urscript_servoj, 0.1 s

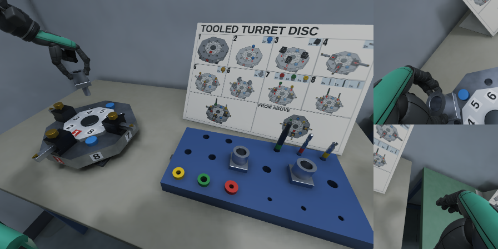R joints 114 87 -54 118 84 -112 48, 373 -399 306, 0 1 -100, 90 -43 0, 96, tips 15 -12 123, 21 106 124, 4 106 125, -13 107 122, -28 104 102. L joints 135 74 -112 62 113 -75 -34, 539 541 189, -1 0 -100, -93 37 1, 33, tips 15 -23 124, 24 -70 125, 6 -71 125, -10 -43 56, -22 -42 51. Torso joints 220. Base. Head 17 32. Camera 153 28 385, 72 25 -65, 29 -96 -4
servoj([1.9832, 1.5240, -0.9443, 2.0639, 1.4641, -1.9571, 0.8414]) # right
rq_move(0) # right
set_thumb([0.015, -0.012, 0.123]) # right
set_index([0.021, 0.106, 0.124]) # right
set_middle([0.004, 0.106, 0.125]) # right
set_ring([-0.013, 0.107, 0.122]) # right
set_little([-0.028, 0.104, 0.102]) # right
servoj([2.3572, 1.2857, -1.9633, 1.0904, 1.9755, -1.3156, -0.5932]) # left
rq_move(167) # left
set_thumb([0.015, -0.023, 0.124]) # left
set_index([0.024, -0.070, 0.125]) # left
set_middle([0.006, -0.071, 0.125]) # left
set_ring([-0.010, -0.043, 0.056]) # left
set_little([-0.022, -0.042, 0.051]) # left
set_torso([0.220])
set_base([0.000, 0.000, 0.0000])
set_head([0.2997, 0.5553])

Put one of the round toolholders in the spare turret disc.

servoj([1.9835, 1.5256, -0.9439, 2.0649, 1.4652, -1.9575, 0.8412]) # right
servoj([2.2091, 1.1717, -1.9247, 0.7814, 2.1477, -1.3865, -0.9458]) # left
rq_move(206) # left
set_thumb([0.019, -0.056, 0.112]) # left
set_index([0.022, -0.053, 0.120]) # left
set_middle([0.006, -0.054, 0.119]) # left
set_ring([-0.011, -0.043, 0.055]) # left
set_base([0.000, 0.000, -0.0002])
